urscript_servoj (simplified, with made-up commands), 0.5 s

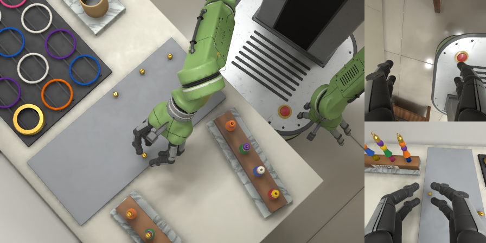R joints -22 -22 49 96 130 106 -100, 537 -91 875, 63 -6 -77, -10 -100 -1, 22, tips 18 -19 147, 18 19 147, -18 19 147, -18 -19 147. L joints -8 -26 6 59 150 50 -81, 140 239 393, -2 20 -98, 0 -98 -20, 126, tips 18 74 147, 18 -74 147, -18 -74 147, -18 74 147. Torso joints 635. Base. Camera 589 38 2146, -11 -9 -99, -59 81 0
right: servoj([-0.3864, -0.3814, 0.8552, 1.6763, 2.2632, 1.8421, -1.7476])
right: rq_move(210)
right: set_thumb([0.018, -0.019, 0.147])
right: set_index([0.018, 0.019, 0.147])
right: set_middle([-0.018, 0.019, 0.147])
right: set_ring([-0.018, -0.019, 0.147])
left: servoj([-0.1476, -0.4521, 0.0998, 1.0248, 2.6153, 0.8659, -1.4197])
left: rq_move(0)
left: set_thumb([0.018, 0.074, 0.147])
left: set_index([0.018, -0.074, 0.147])
left: set_middle([-0.018, -0.074, 0.147])
left: set_ring([-0.018, 0.074, 0.147])
set_torso([0.635])
set_base([0.000, 0.000, 0.0000])

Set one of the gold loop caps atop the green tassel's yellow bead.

right: servoj([-0.3033, -0.3311, 0.7652, 1.6207, 2.3890, 1.6835, -1.7363])
right: set_middle([-0.018, 0.020, 0.147])
set_base([0.000, 0.000, -0.0001])
